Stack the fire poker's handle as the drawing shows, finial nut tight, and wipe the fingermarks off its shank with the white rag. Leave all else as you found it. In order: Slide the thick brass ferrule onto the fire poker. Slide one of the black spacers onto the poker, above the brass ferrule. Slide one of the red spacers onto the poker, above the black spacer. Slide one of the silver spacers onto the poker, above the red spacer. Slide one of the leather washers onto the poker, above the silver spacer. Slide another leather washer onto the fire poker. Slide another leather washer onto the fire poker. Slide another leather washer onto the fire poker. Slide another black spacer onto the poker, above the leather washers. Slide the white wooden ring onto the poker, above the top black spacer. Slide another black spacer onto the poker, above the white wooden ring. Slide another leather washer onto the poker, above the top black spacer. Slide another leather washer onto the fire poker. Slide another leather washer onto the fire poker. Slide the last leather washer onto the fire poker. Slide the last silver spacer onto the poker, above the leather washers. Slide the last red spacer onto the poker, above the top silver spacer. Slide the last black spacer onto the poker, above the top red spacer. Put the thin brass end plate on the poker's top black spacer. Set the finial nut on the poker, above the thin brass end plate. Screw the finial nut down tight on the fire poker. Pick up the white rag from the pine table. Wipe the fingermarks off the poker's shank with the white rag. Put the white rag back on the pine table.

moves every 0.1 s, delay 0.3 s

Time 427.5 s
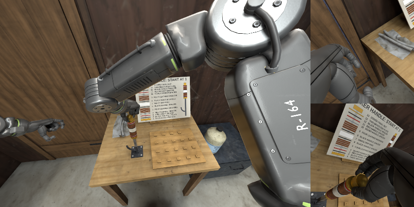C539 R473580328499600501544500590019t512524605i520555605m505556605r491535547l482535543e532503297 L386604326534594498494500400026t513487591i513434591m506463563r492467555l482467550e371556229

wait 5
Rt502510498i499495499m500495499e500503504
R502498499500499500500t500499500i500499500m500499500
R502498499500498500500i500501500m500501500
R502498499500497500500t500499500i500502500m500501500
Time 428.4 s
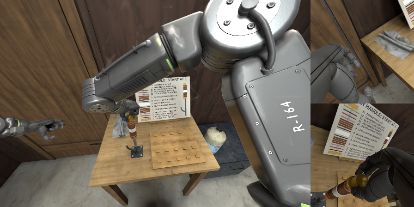C539 R472580328499600501548499588019t512524605i520555605m505556605r491535547l482535543e530503297 L386604326534594498494500400026t513487591i513434591m506463563r492467555l482467550e371556229

R501499499500497500500t500499500i500502500m500502500
R501499499500494500500t500498500i500503500m500503500
R501500499500478500500t500494499i500506499m500506499r500500501l500499503e511491495
R501500499500459499500i500504500m500504500r500499505
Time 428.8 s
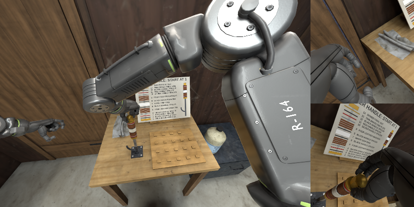C539 R473580328499600501546500589023t512521605i520556605m505557606r491535547l482535543e531504298 L386604326534594498494500400026t513487591i513434591m506463563r492467555l482467550e371556229

R502499499500444499500t501497500m500502500l501498505
R502499498500436500500i500501500r500499503l500500503e560517525
R503499499500434500500m500500499r500500502l500500502
R502499499501433500500r500500502l500500501
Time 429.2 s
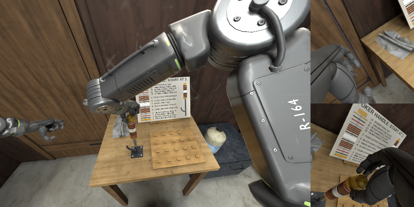C539 R472580328500600501528499596033t512517604i520562605m505562606r491535549l482534545e534502297 L386605326534594498494500400026t513487591i513434591m506463563r492467555l482467550e371556229

R502499500501433501500l500500501
R501499499501433501500r500500502
R502499499500433501500l500500501
R502499500500433501500
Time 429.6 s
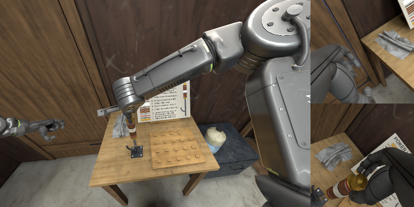C539 R472580328501600500458500591034t513516605i520562605m505563605r492534553l482534548e553507304 L386604326534594498494500400026t513487591i513434591m506463563r492467555l482467550e370556230

R502499502500433502500
R501499502500433502500
R501500501499433502500e486554521
R501500499499433501500e471541517
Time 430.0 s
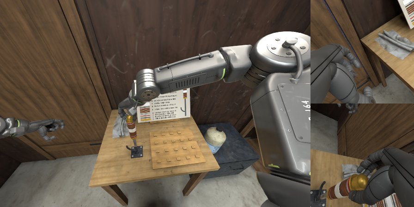C539 R472580327502600501408502539034t513516605i520563605m505563605r492534555l481534549e566520311 L386604326534594498494500400026t513487591i513434591m506463563r492467555l482467550e370556230

R501499498498438501500e464527512
R501499497498446501500e462515508
R501498498498463501500
R501499498
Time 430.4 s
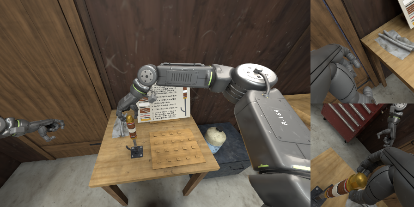C539 R472580328502600502405502468034t513516605i520563605m505563605r492534555l481534549e564537317 L386605326534594498494500400026t513487591i513434591m506463563r492467555l482467550e370556229

hold
hold
hold
hold
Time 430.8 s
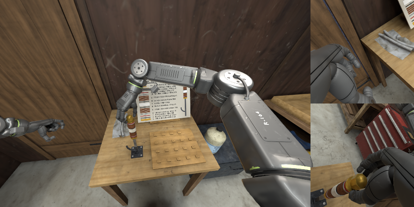C539 R472580328500600501431500428034t513516605i520563605m505563605r492534555l481534549e556540319 L386605326534594498494500400026t513487591i513434591m506463563r492467555l482467550e371556229

hold
hold
hold
R501500499
hold
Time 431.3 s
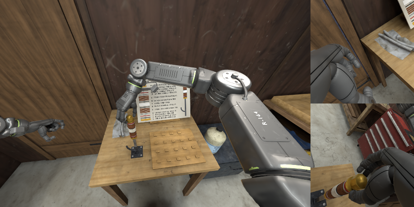C539 R472580328500600501432500427034t513516605i520563605m505563605r492534555l481534549e555540319 L386604326534594498494500400026t513487591i513434591m506463563r492467555l482467550e371556229

hold
Rt500506499i499496500m500496500l501499501
hold
Rt500505500i500496500m500496500
Rt500499500i500496500m500496500
Rt500498500i500496500m500496500
Ri500496500m500496500
Ri500496500m500496500
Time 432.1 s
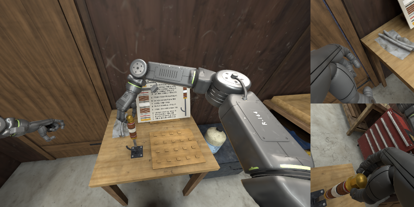C539 R472580328500600501432500427026t513520604i520559605m505559605r492534555l482533550e555541319 L386604326534594498494500400026t513487591i513434591m506463563r492467555l482467550e371556229

Ri500500501m500495500
Rt500501500i500499500m501500500
Rt501509499i499497499m500498499r500500499l500500499
Rt501514497i499494498m500495498r500500497l500500498
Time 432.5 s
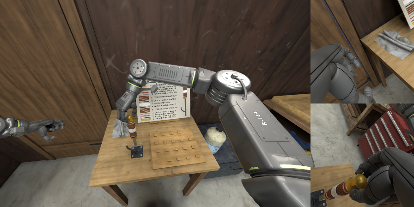C539 R472580328500600501432500427024t513518604i520555605m505555605r492534555l482533550e555541319 L386604326534594498494500400026t513487591i513434591m506463563r492467555l482467550e371556229

Rt501511498i499495499m499495498l501500498
R501500499501511500500t501511497i499494498m500494497l501500498
R501500499501531500500r500500498l501500498e523488495
R502499499500550501500t501513497i499492498m500493498r500500498
R502499499500561501500t502515497r500500498l500500498e536465485
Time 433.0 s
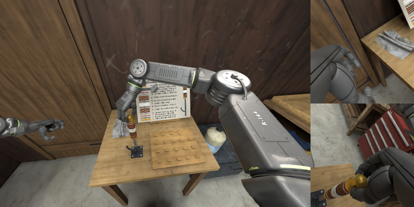C539 R472580328500600501432500427021t512520604i520554605m505554605r492534553l482533549e555541319 L386604326534594498494500400026t513487591i513434591m506463563r492467555l482467550e371556229

R502499499500566502500t502516496i499492498m499492497r500500498l500500498
R501499498500567502500t503518495i499491497m499491496r500500498
R501499498500568503500r500500498l500501498e494426464
R502499498500567503500r500501498
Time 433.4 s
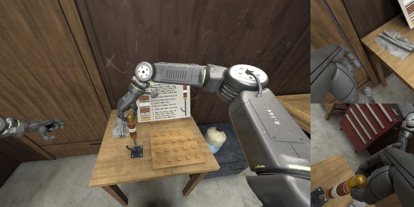C539 R472580328501600502408502462021t512520604i520553605m505553605r492534551l483533546e563535317 L386604326534594498494500400026t513487591i513434591m506463563r492467555l482467550e371556229

R502499498500567503500
R503499498501568502500
R502499499501569502500e455473480
R502499500502569501500e460499501
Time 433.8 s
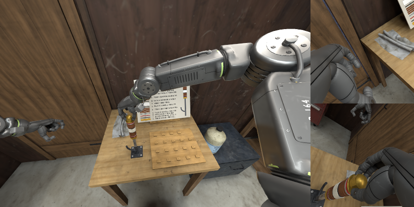C539 R472580328501600501406501535020t512521604i520553605m505553605r492534548l482534544e564513307 L385604326534594498494500400026t513487591i513434591m506463563r492467555l482467550e370556229

R502499501502569501500
R502499501502569501500
R501499499502565500500e444500490
R500498497502559500500
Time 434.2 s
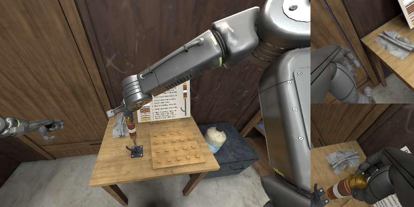C539 R472580328500600499455501589020t512521604i520554605m504553605r492535548l482534544e551501299 L386604326534594498494500400026t513487591i513434591m506463563r492467555l482467550e371556230

R500498497501545500500e462507495
R501499498501528500500
hold
Rt504515497m500493498r500501499l500501499
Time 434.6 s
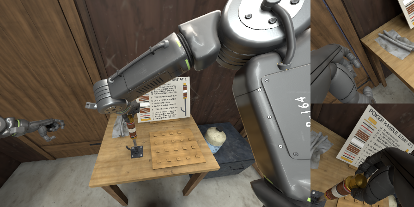C539 R472580328499600500525500597020t512521604i520554605m504553605r492535548l482534544e535502298 L386604326534594498494500400026t513487591i513434591m506463563r492467555l482467550e371556229

Rt503512497i499493498m500495498
hold
hold
R501499499t501506499i499496499m500497499
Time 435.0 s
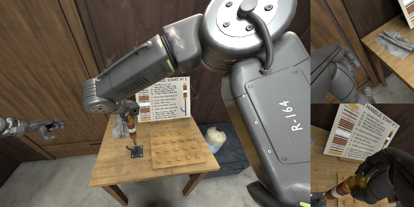C539 R472580328499600501547499588020t512521604i520554605m504553605r492535548l482534543e530504297 L386604326534594498494500400026t513487591i513434591m506463563r492467555l482467550e371556229

R501499499500499500500t500500501i499500500m500499500
R501499499500498500500t500499500i500501500m500501500
R501499499500497500500t500499500i500502500m500502500
R501499499500497500500t500498500i500502500m500502500
R501499499500494500500t500497500i500503500m500503500
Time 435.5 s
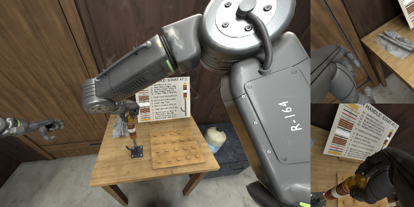C539 R472580328500600501547499588022t512519605i520555606m504553605r492536547l482535543e530504298 L386604326534594498494500400026t513487591i513434591m506463563r492467555l482467550e371556229

R501500499500478500500t500495500i500506500m500507500r500500502l500499503e512492496
R502500499500459500500t500498500r500499503
R502500499500444499500m501505500r500497504l501498503
R503499498500436500500r500499505l500499504e561517525
